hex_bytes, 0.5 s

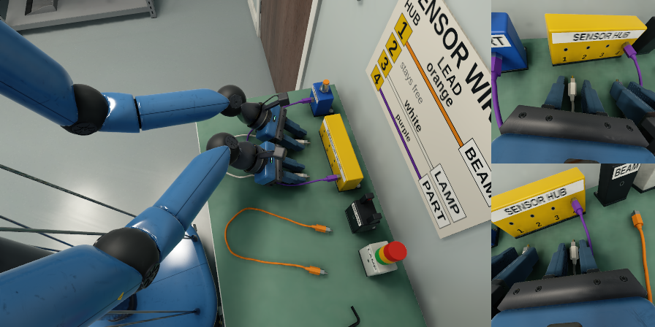R 122 757 321, 82 57 -3, -3 0 -100, 25. L 132 758 421, 80 57 -16, -20 0 -98, 34. Base. Camera 777, -2 91 42, 100 2 0

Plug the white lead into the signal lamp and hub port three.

7FB801802800800800FF0800800800800800800FF0800800800
